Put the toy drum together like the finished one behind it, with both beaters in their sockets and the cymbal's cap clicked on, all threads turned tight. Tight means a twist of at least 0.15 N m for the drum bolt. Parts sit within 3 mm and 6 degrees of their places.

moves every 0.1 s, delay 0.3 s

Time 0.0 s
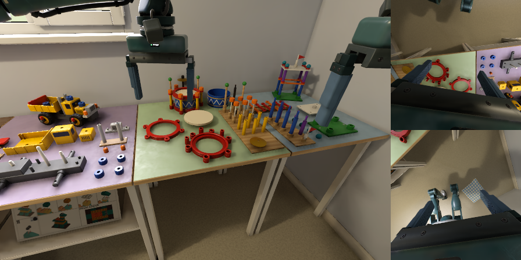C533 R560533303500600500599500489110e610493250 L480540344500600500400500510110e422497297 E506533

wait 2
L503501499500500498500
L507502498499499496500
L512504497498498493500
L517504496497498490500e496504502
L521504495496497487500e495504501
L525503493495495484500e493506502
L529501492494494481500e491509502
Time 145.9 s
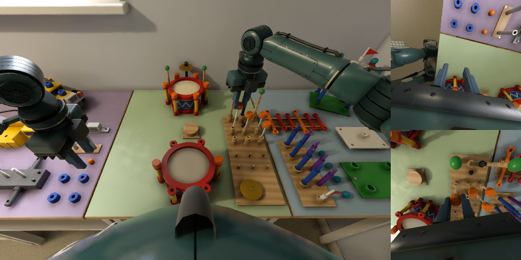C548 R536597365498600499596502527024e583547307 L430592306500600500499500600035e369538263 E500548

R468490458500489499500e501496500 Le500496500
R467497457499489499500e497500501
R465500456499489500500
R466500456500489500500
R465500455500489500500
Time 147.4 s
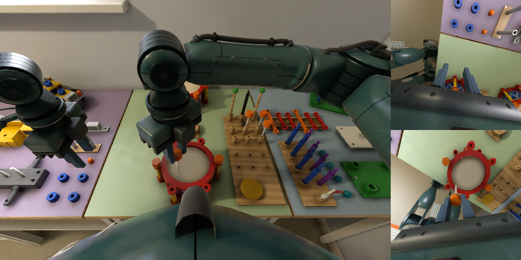C548 R486582301500600501567499574024e561537312 L430590306500600500499500600035e369537263 E500548

hold
R500500500
hold
hold
hold
hold
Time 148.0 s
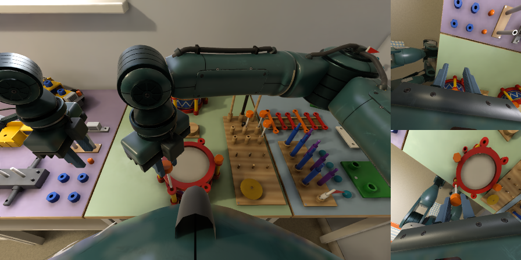C548 R483583297500600500564500577024e555538312 L430591306500600500499500600035e369537263 E500548

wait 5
R500503500499500500500 Le500495500
R501506500
R501508500 L500500500
R500509500
R500510500
R500514500
R500525500
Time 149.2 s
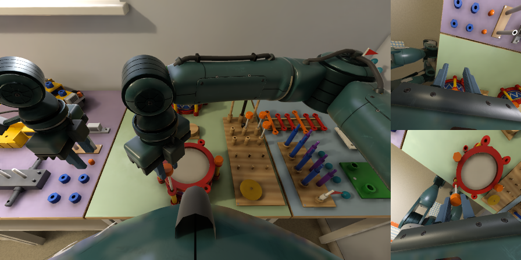C548 R483587297500600500564500577024e555541312 L430592306500600500499500600035e369537263 E500548

R500535500
R500540500
R500538501
R500526501500500500500
R500513500
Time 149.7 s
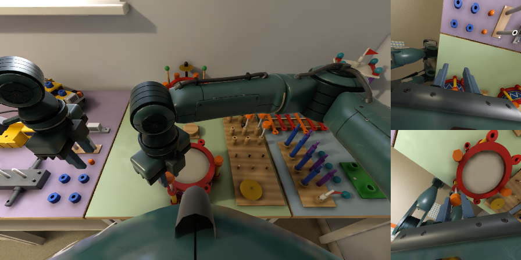C548 R483598296500600499564500577024e556546312 L430592306500600500499500600035e369537263 E500548

R500506500
R500505500
hold
hold
R500503500500500500516
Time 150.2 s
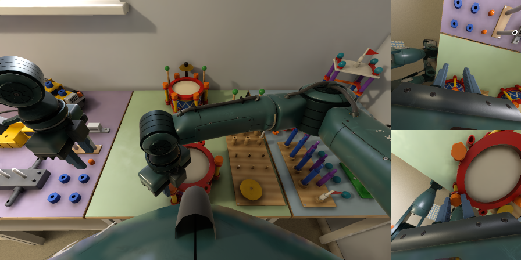C548 R483611297501600499564501577024e556553311 L430592306500600500499500600035e369537263 E500548

hold
hold
R500500500
hold
hold
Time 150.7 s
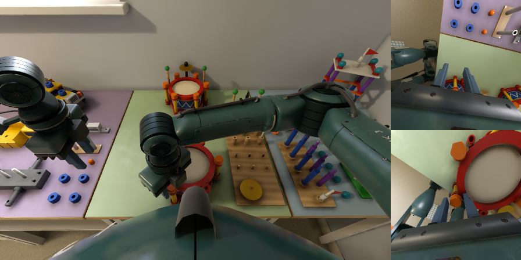C548 R483611297501600499564500577039e556553311 L430592306500600500499500600035e369537263 E500548

R500498500
R500490500
R502481502500499500500
R513477510500497500500
R526479518500494500500 L503500499500496500500
R535488525500492500500e537486498 L516500497500478500500
